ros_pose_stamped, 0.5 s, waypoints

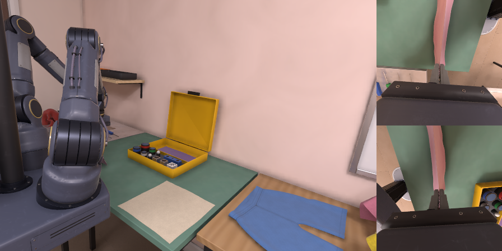R 345 188 119, 0 0 -100, 100 -1 0, 2. L 348 349 119, 0 0 -100, -100 1 0, 2. Base. Camera -195 -719 502, 78 56 -27, 60 -79 8
right_pose: {position: {x: 0.3447, y: 0.1883, z: 0.1186}, orientation: {x: 0.711, y: 0.703, z: 0.001, w: 0.002}}
right_gripper: {position: 0.0019}
left_pose: {position: {x: 0.3475, y: 0.3489, z: 0.1195}, orientation: {x: 0.703, y: -0.711, z: 0.002, w: 0.000}}
left_gripper: {position: 0.0019}
base: {forward: 0.0000, left: 0.0000, turn_left: 0.000}

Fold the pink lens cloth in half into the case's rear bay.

right_pose: {position: {x: 0.3794, y: 0.1298, z: 0.1681}, orientation: {x: 0.711, y: 0.703, z: 0.017, w: 0.020}}
right_gripper: {position: 0.0034}
left_pose: {position: {x: 0.3820, y: 0.2912, z: 0.1694}, orientation: {x: 0.703, y: -0.711, z: 0.019, w: -0.019}}
left_gripper: {position: 0.0034}
base: {forward: -0.0001, left: 0.0000, turn_left: 0.000}
